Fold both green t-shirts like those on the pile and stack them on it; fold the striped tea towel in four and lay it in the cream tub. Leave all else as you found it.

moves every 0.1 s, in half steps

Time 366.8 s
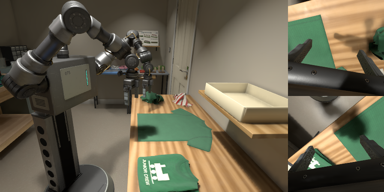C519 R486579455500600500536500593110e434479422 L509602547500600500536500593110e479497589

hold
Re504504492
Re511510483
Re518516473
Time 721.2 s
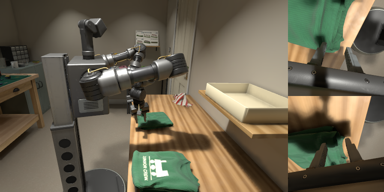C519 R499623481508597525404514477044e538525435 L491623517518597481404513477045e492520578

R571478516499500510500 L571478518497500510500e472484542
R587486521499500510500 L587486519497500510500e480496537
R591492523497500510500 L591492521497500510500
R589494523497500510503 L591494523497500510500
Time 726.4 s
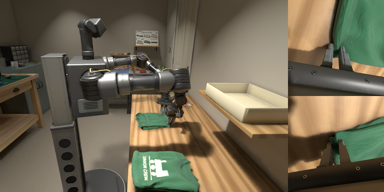C519 R548636493477596517405481477014e542541429 L540636527487596474405481477014e499537570

R494508498497500512493 L494506500497500512494
R494508498498500508500
R496508498
hold
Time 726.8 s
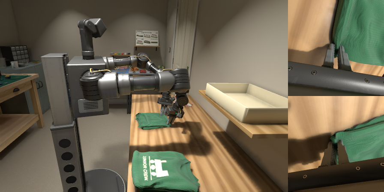C519 R547636492472595516406476477009e542542430 L539636527482595473406476477010e499538569

R498506498500500500495 L498508500500500500495
hold
R500508498
L500506502
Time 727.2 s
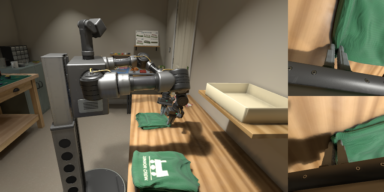C519 R547636492472594517406476477008e542542430 L539636527482595473406476477008e499538569

hold
hold
L498508500
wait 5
R492486498498500498500 L492484500500500498500
R486464497500500496500 L484462497502498496500
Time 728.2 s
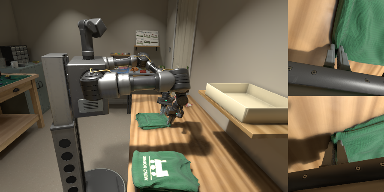C519 R546634492472595516406476477007e542541430 L538634527483595473406476477007e499537569

R482446497500500494500 L478444497502498494500
R480438495500500492500 L478438497502500492500
R482434497501500490500 L482434497503500490500
R484436497503500490500 L484436497503500490500
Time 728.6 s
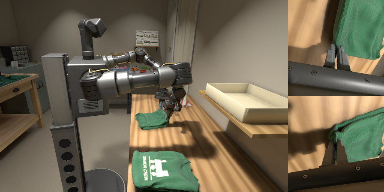C519 R543624492477596517405481477007e542534425 L535624526487596474405481477007e495528575

R486438497502500492500 L484438495502500492500
R486438495502500492500e493452476 L484436495500500492500
R486436495503500490500e491450479 L486434495500500492500
R484436497503500490500e489450481 L486436497503500490500
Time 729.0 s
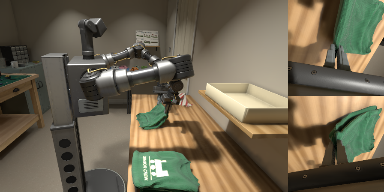C519 R540611491483597519403488477007e541525420 L532611526494597475404488476007e491519579

R484436499503500490500 L486438497503500490500
R486436497503500490500 L484438495503500488500
R486438495503500488500 L486436495503500488500
R486436497503500488500 L486436497505500488500
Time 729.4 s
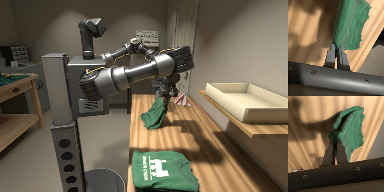C519 R538601491489597520403494477007e538517417 L530600525500597477403495476007e486511582

R486436497503500488500 L486436497503500488500
R488434497503500488500 L486436497503500488500
R488436497503500488500 L488436497503500488500
R488436497503500488500e477450489 L488436497505500488500
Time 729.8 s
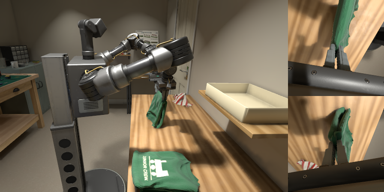C519 R535587490498597522403503477007e535509414 L527587524509597479403504476007e481502584

R490436497503500488500e475450489 L490436497503500488500
R490434497503498488500e474450491 L490434495503500490500
R490436497503500488500e476456491 L490434497503500490500
R490436499503500490500e474456491 L490434497503500490500
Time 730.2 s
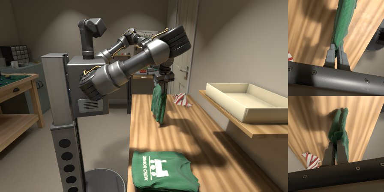C519 R534575490506597524403511477007e530499412 L525574524516597481404511476007e475494584

R492436500503500490500 L492436498503500490500
R492434500503500490500 L492436498503500490500e462458494
R492434498503500488500 L492434498503500488500
R492438498503500488500 L492438500503500488500
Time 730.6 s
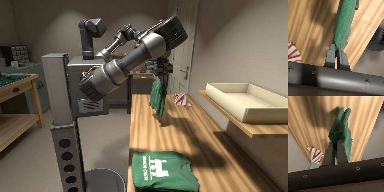C519 R532564489511596525404517477007e525492410 L524564524522596482404517476007e468487583

R496458498 L496456498
R498482500
R502498502
hold
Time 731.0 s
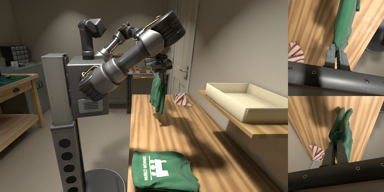C519 R531559489514596526405520477007e523489409 L523558523525595483405521476007e465484583

hold
hold
hold
R498498500 L496498500
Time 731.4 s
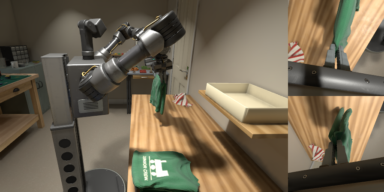C519 R531559489514596526405520477007e523489409 L523559523525595483405520476007e465484583

hold
hold
hold
hold
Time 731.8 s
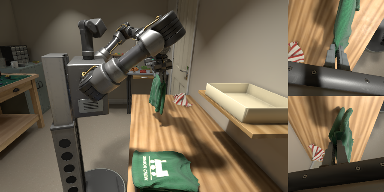C519 R531559489514596526405520477007e523489409 L523558523525595483405520476007e465484583

hold
hold
hold
hold
B500500498
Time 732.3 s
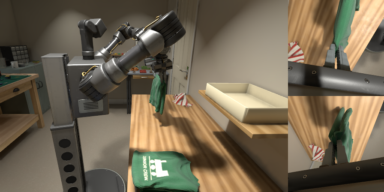C519 R531559489514596526405520477007e523489409 L523558523525595483405520476007e465484583

B500500491
B500500481
B500500470
L500500494 B500500460
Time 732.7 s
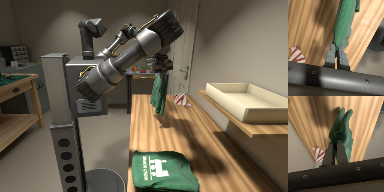C519 R532559484515596525404520481007e520489404 L525558519524595482404520481007e470484580

R500500496 B500500451
L500500496 B500500442
B500500435
R500498498 L500498498500502500500 B500500429
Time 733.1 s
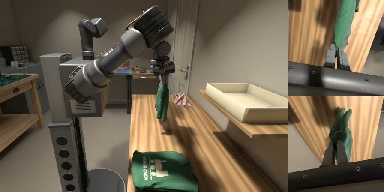C519 R532559462520596522402520499007e508489388 L532559497520595478402520498007e487484570

B500500424
R498498498 B500500419
B500500416
B500500415
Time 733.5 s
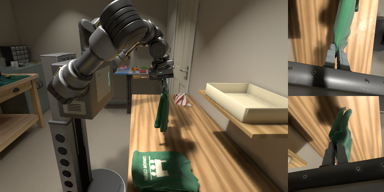C519 R528559438524596518404520519007e486489369 L534558472515595474404520519007e507484550

B500500414
B500500416
L500500500 B500500417
B500500420
